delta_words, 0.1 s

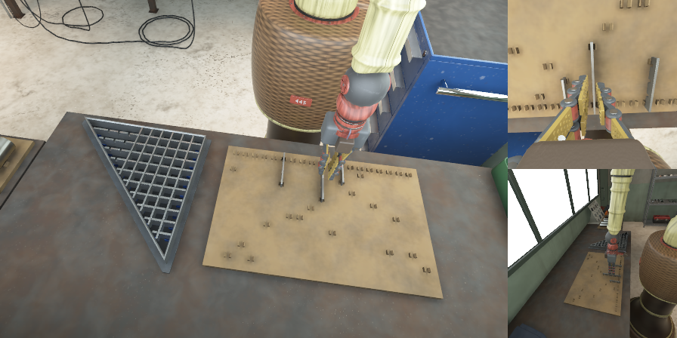R 216 643 442, -1 100 0, -99 -1 13, 12. Camera 714, 3 83 56, 100 -4 0

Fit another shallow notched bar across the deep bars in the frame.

R right 1 down 6 near 1 tipaway 0
